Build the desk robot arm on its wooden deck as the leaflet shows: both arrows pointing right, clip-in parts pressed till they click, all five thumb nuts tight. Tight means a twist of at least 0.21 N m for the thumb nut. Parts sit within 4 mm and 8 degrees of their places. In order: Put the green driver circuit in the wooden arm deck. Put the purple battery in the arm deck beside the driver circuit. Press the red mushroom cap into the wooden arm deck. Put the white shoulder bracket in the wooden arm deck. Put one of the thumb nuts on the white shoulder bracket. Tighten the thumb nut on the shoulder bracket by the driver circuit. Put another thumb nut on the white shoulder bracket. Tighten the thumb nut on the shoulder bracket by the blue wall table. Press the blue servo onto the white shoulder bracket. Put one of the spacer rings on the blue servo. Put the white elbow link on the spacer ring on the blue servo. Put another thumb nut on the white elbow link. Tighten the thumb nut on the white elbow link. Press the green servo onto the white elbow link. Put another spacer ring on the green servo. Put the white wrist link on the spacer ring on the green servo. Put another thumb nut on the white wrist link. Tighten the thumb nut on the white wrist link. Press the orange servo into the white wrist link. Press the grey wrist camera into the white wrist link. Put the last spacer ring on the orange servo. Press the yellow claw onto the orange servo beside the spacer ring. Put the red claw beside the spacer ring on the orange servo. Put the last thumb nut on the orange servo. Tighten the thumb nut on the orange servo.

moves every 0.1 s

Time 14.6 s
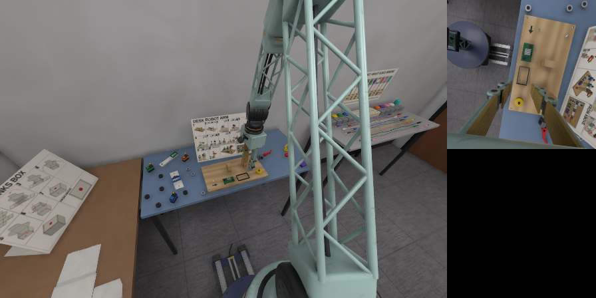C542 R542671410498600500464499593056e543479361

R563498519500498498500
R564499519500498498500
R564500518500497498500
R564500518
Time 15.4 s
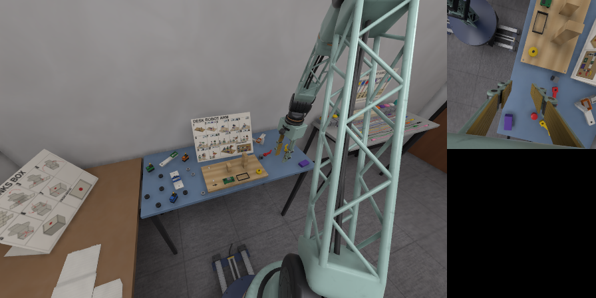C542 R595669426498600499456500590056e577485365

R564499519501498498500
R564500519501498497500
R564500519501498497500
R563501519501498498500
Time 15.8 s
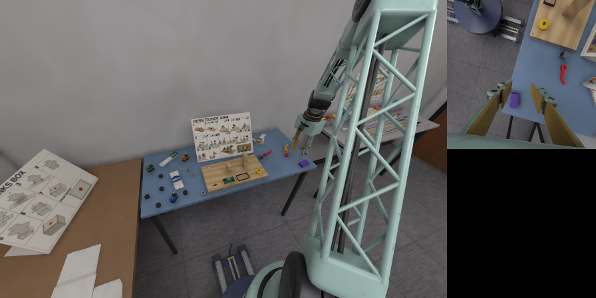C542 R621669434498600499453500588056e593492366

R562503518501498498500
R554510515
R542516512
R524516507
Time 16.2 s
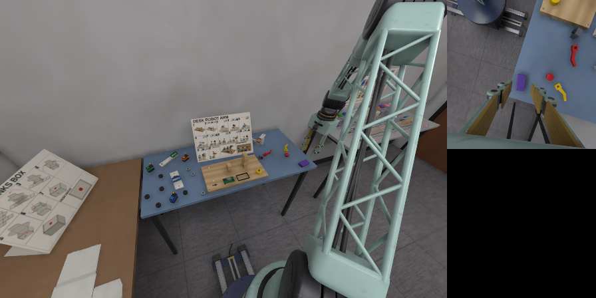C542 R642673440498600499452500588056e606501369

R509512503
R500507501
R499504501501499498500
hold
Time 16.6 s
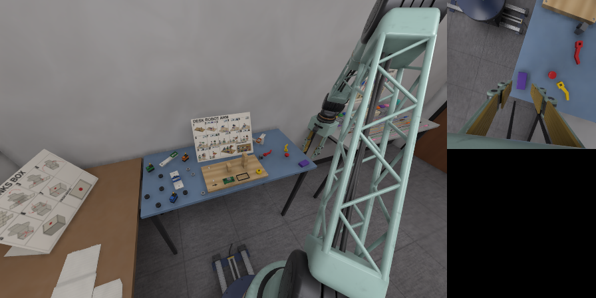C542 R642676441499600499451500587056e608503370

hold
hold
R501509500
R501520500
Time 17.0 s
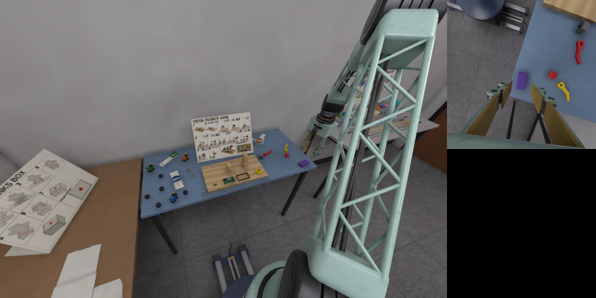C542 R643678441500600500451500587056e608504371

R501532501
R500535500501500499500
R500528500
R500516500
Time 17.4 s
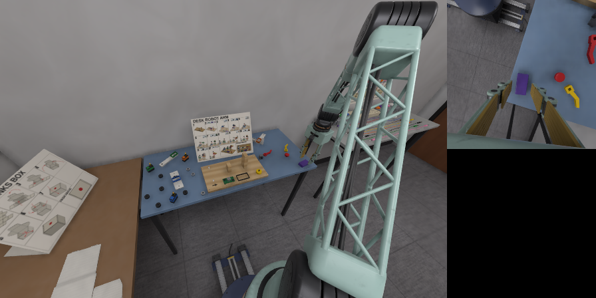C542 R643690441500600500451500587056e610512376

R500505500
R500502500
hold
hold
R500503499
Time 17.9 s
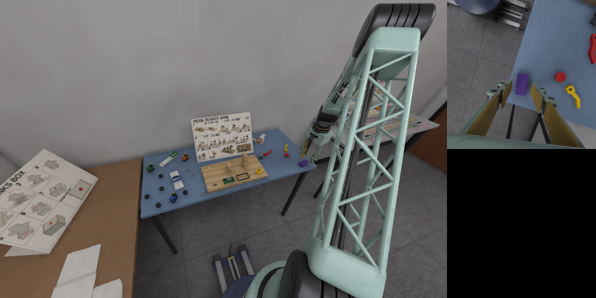C542 R643691441501600500451500587056e610513377

R499507499
R499512500
R499514500500500501500
R500512500
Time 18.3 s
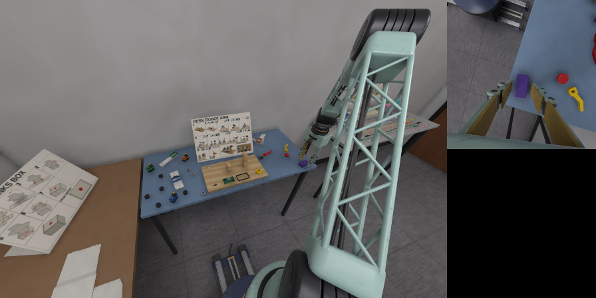C542 R643696441500600500451500587056e611516378

R500507500500500500500
hold
R500501500
hold
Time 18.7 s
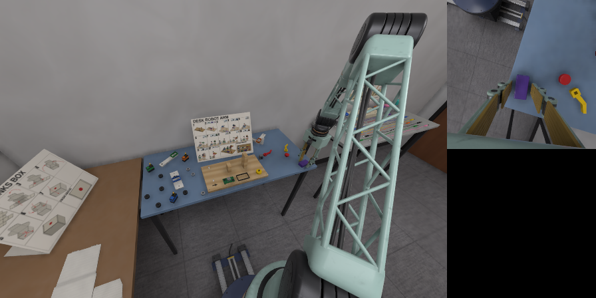C542 R643698441500600500451500587056e612517379

R500500500500500500460
R500500500500500500460
R500500500500500500460
R500500500500500500460
R500500500500500500460
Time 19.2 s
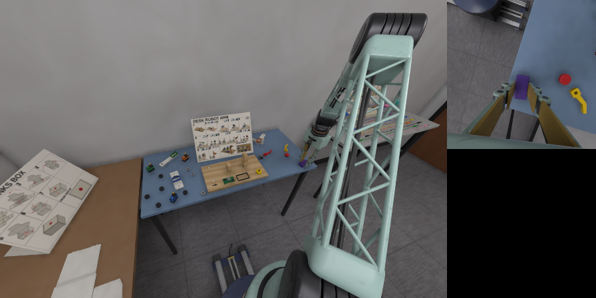C542 R643698441500600500451500587036e612517379

R500500500500500500490
R500500500500500500490
R500500500500500500490
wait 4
R498491499
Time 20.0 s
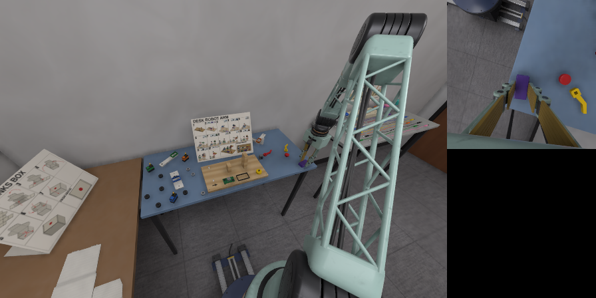C542 R642697441500600500451500587036e612517379

R493482496
R478479489500501500500
R462483481
R449488475499502500500
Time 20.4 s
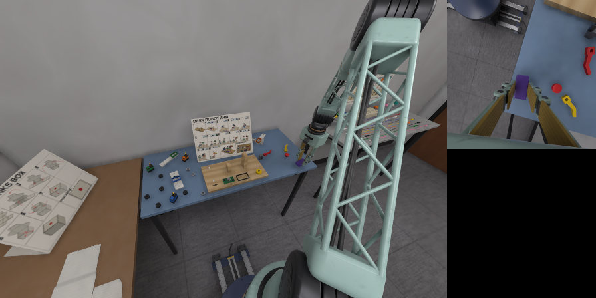C542 R631690435501600501452499588036e605508375

R444491472499502501500
R442495472498503501500
R442496471498503502500
R442496471498503502500
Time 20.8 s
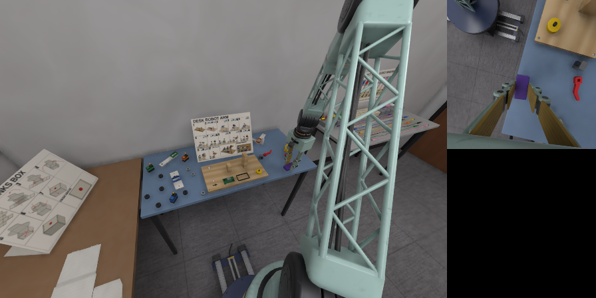C542 R606688422502600502456499590036e591498373

R442496471498503502500
R441496473498503502500
R441496474498503502500
R440496477498503502500
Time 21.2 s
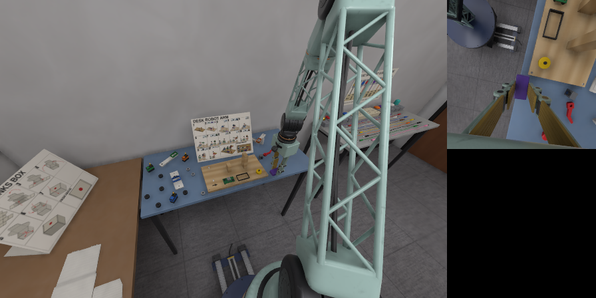C542 R581686411502600501461499592036e574491371

R439496480498503502500
R437496484498503502500
R437496490499503502500
R437496499499503502500
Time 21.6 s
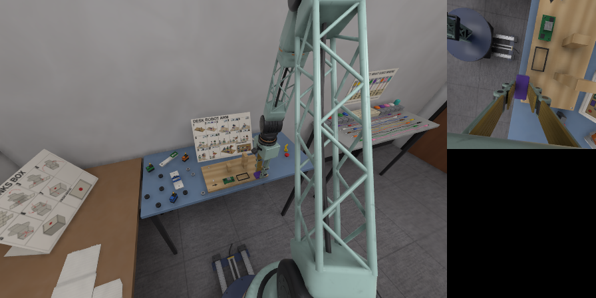C542 R555684405502600501465500594036e555487370

R438498506499502502500
R446506509
R458513509500501502500
R476515506500501503500
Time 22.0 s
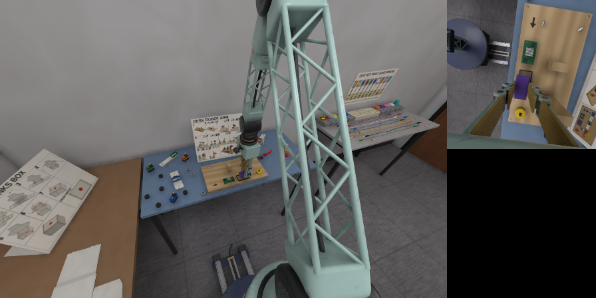C542 R534687408502600500467501594036e538489371

R491511503
R500506501
hold
hold
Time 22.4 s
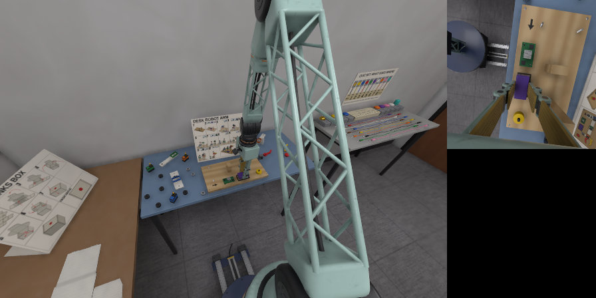C542 R534689408500600500467500594036e537492374

R500501501
hold
hold
hold
R499501501
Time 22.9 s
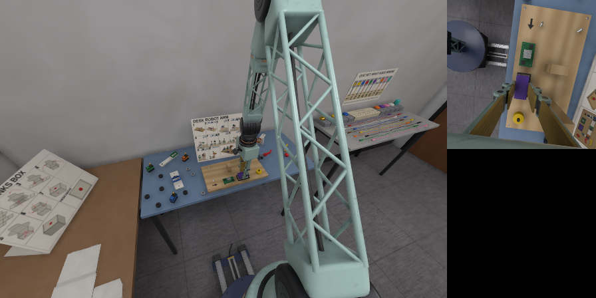C542 R534690408500600500467500594036e537492374

R499503502
R499504502
R500505501
R500505500501500500500
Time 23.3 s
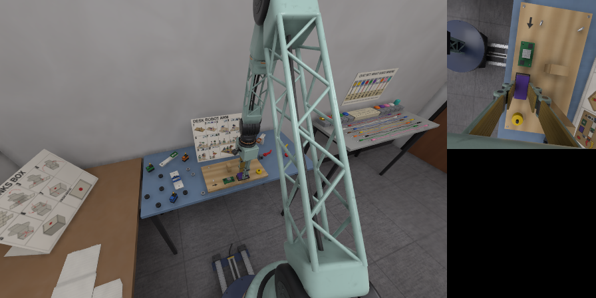C542 R533691409500600499467500594036e537493375

R500506500
R501506500
R500506500
R500503500
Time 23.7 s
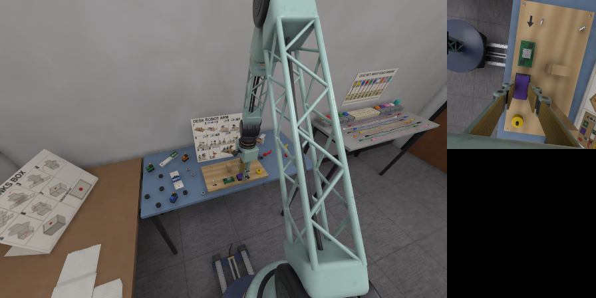C542 R533693409499600500467500594036e537495377

hold
hold
R500501500501500499510
R500500501501500499509
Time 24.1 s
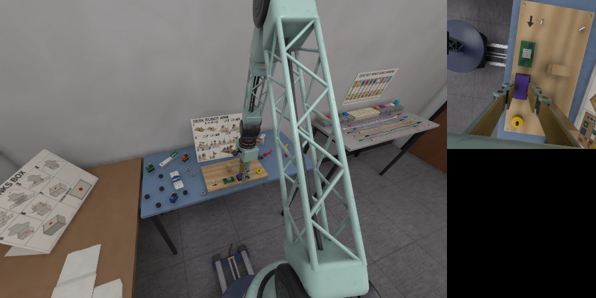C542 R533693409500600500467500594037e537495377

hold
hold
hold
hold
